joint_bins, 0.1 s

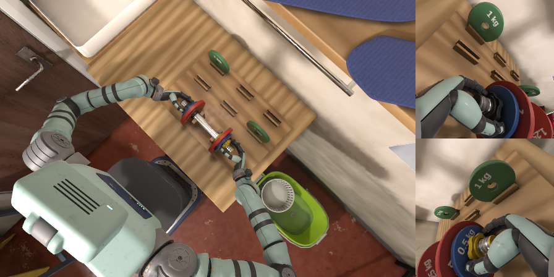R joints 54 73 -84 116 103 11 81, 442 -120 85, 7 100 -1, 75 -6 -66, 57, tips 13 5 104, 18 74 105, 4 74 106. L joints 19 43 -25 107 100 -48 90, 454 98 84, -8 -100 0, -74 6 67, 57, tips 13 -4 105, 18 -74 105, 3 -74 105. Torso joints 239. Base. Camera 313 -148 1067, 10 10 -99, 65 -76 -1

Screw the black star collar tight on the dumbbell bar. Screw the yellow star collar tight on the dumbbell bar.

115 121 135 121 95 152 110 179 128 128 128 128 128 128 128 128 128 141 136 118 123 144 114 158 180 128 128 128 128 128 128 128 128 128 128 128 128 128
